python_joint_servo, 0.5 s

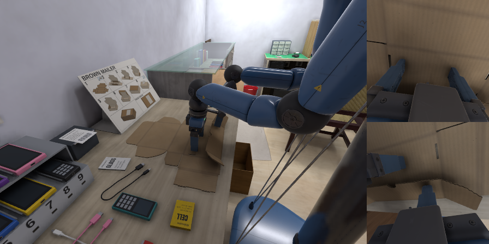R joints -13 -13 108 11 -83 7, 382 -101 860, 17 23 -96, 12 -97 -21, 0. L joints -29 9 82 0 -90 33, 440 18 835, 2 0 -100, 8 -100 0, 94. Torso joints 778. Base. Camera 266 568 1266, 34 -79 -51, -93 -37 -3
right.servo_j([-0.233, -0.222, 1.886, 0.187, -1.445, 0.128])
right.gripper.move(0.000)
left.servo_j([-0.501, 0.158, 1.425, -0.005, -1.573, 0.583])
left.gripper.move(0.094)
torso.move(0.778)
base.move(0.000, 0.000, 0.000)

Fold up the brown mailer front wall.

right.servo_j([-0.241, -0.189, 1.812, 0.173, -1.427, 0.137])
left.servo_j([-0.499, 0.156, 1.411, 0.003, -1.568, 0.581])
torso.move(0.776)
base.move(0.000, 0.000, 0.001)
